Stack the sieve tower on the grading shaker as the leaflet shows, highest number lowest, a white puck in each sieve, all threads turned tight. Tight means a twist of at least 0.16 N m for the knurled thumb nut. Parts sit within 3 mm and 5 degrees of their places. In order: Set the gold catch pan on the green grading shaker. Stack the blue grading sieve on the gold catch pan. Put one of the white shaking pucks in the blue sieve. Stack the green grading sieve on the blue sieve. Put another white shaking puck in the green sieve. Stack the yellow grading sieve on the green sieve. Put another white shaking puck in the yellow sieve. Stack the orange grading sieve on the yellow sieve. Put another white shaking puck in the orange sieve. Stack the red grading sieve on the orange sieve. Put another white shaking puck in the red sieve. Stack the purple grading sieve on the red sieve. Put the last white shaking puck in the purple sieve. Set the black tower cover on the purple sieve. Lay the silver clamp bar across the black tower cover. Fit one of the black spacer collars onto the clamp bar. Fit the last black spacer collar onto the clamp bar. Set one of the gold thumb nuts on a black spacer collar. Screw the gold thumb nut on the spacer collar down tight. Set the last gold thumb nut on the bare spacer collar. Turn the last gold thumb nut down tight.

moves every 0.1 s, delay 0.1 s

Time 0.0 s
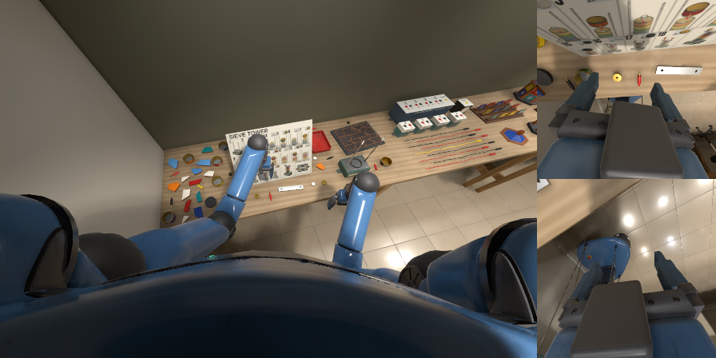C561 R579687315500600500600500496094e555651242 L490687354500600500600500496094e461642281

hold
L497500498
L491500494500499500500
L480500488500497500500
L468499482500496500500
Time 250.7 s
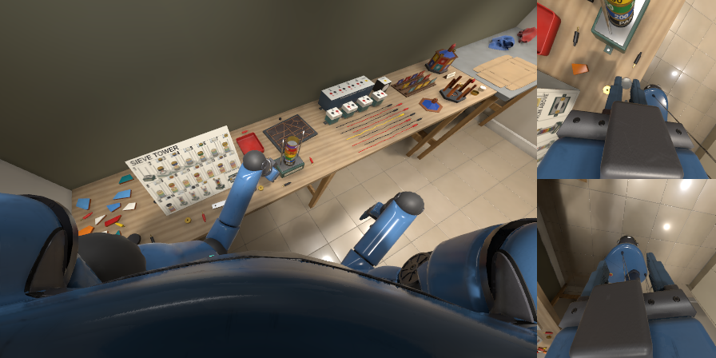C561 R607686296500600500574500432068e555651240 L510669349529593524561501421018e460646269

L542473515491536515500
L541473518494536516500
L538475520496535516500
L530480521499530513500
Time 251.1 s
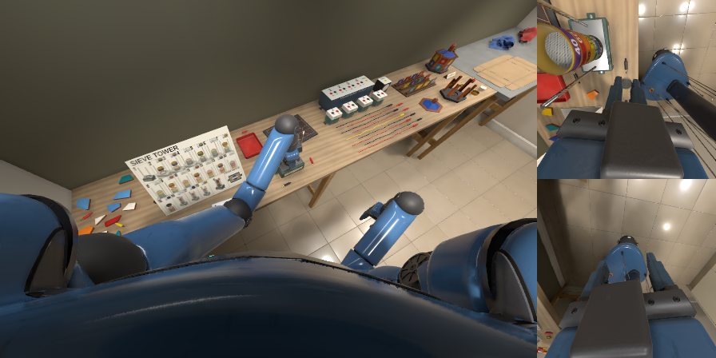C561 R607687296500600500574500432068e555651240 L528658356511599501511500401018e480628294

L523485521501524510500
L515491516501517506500
L508495509501510503500
L503498504501504501500
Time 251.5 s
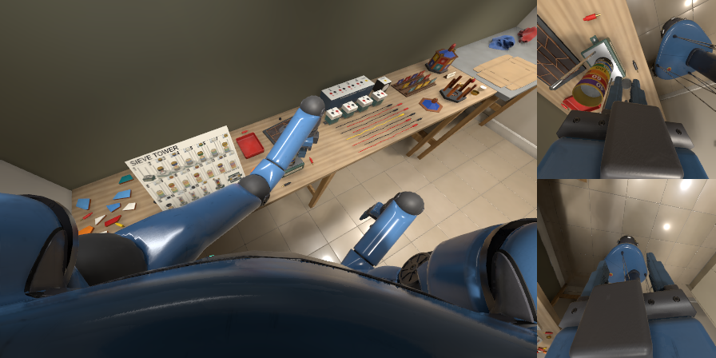C561 R607687296500600500574500432068e555651240 L535654363501600499485500401018e488617301

L501499502
L501499501500500500500
hold
hold
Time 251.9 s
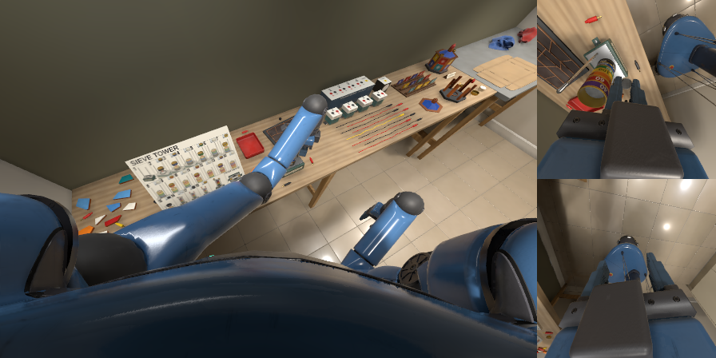C561 R607687296500600500574500432068e555651240 L536653364500600500482500402018e490615302

hold
L496496504
L493492509
L487488517
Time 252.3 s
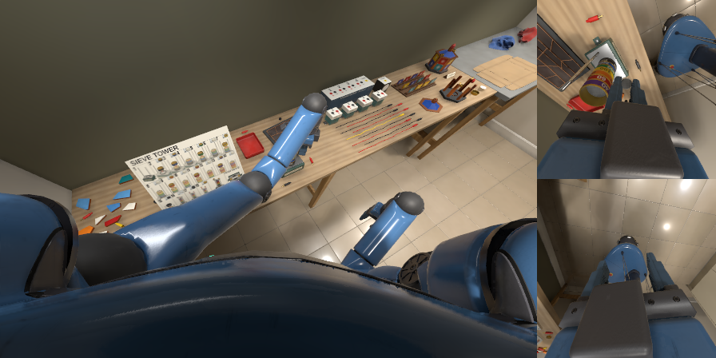C561 R607687296500600500574500432068e555651240 L535652366500600500483500402018e489614304

L483485524500501500500
L483488527
L487495526
L492503521
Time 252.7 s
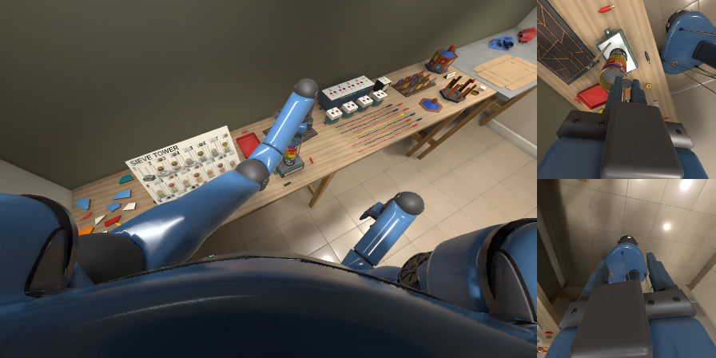C561 R607687296500600500574500432068e555651240 L528647377500600500482500402018e487607311

L496508516
L499509509
L500507503
L500506500
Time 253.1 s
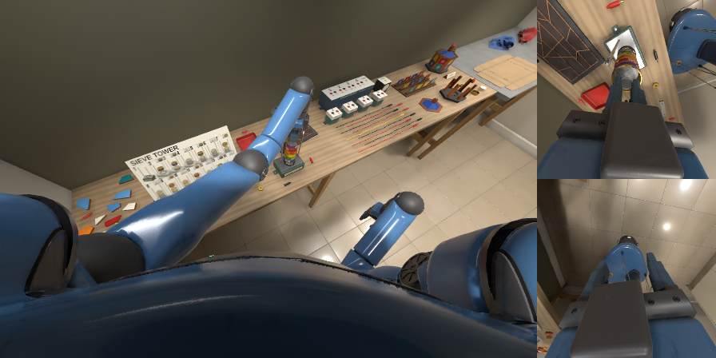C561 R607687296500600500574500432068e555651240 L527651382500600500482500402018e487603313

L500505499
L500503499
L500502500
L500501500
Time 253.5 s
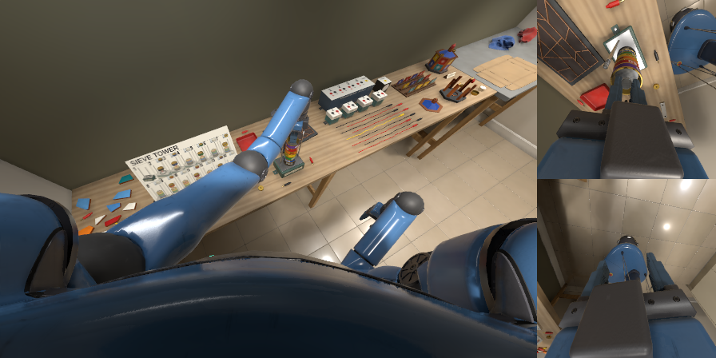C561 R607687296500600500574500432068e555651240 L527653381500600500482500402018e487604313

hold
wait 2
L499501499
L499502499
L500503500
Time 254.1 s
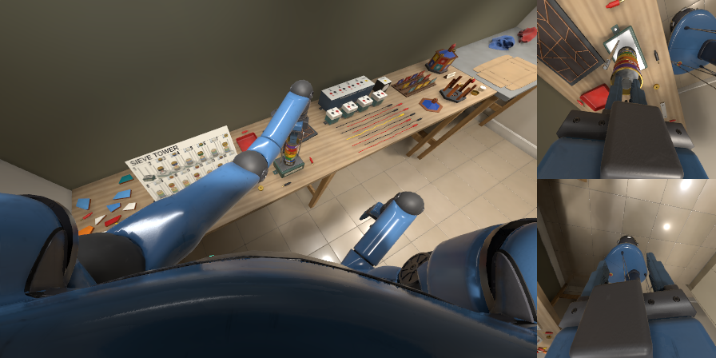C561 R607687296500600500574500432068e555651240 L527653381500600500482500402018e486604313

L500504500
L500504500
L500504500
L500504500
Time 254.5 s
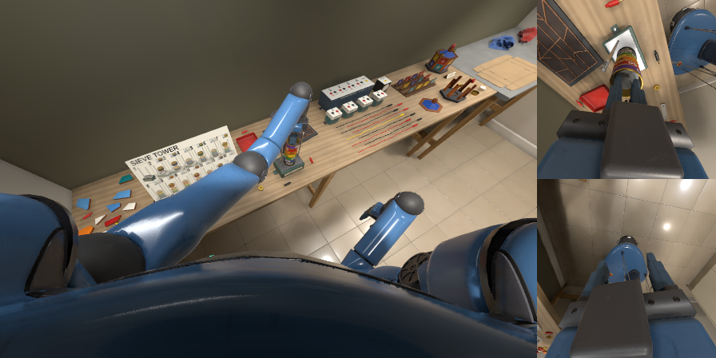C561 R607687296500600500574500432068e555651240 L527655381500600500482500402018e486604313

L500504500
L500504499
L500504499
L500505500
